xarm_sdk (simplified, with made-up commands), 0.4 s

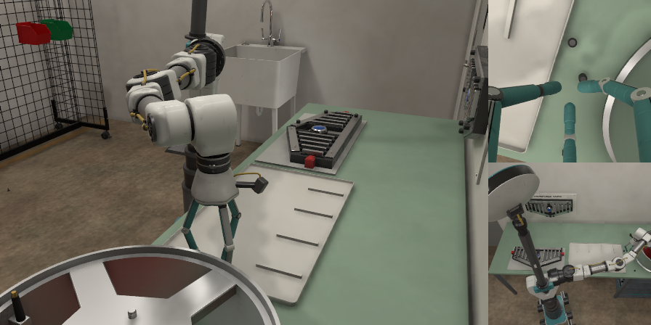R 222 -883 92, 1 1 -100, -48 -88 -2, 24, tips 0 -19 200, 16 9 200, -16 9 199. Base. Camera 350 -1563 611, -10 91 -41, 99 11 0
arm.set_servo_cartesian([222.5, -883.4, 92.3, -179.0, 0.0, -28.6])
arm.set_gripper_position(117)
arm.move_thumb(0.0, -18.6, 199.6)
arm.move_index(16.0, 9.0, 199.6)
arm.move_middle(-16.0, 9.5, 199.4)
base.move(0.0, 0.0, 0.0)

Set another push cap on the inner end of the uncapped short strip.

arm.set_servo_cartesian([218.9, -909.7, 41.6, -180.1, 0.0, -25.4])
arm.set_gripper_position(120)
arm.move_thumb(0.0, -18.5, 199.4)
arm.move_index(16.1, 8.9, 199.6)
arm.move_middle(-15.7, 9.1, 199.5)
base.move(0.2, -0.2, 0.0)
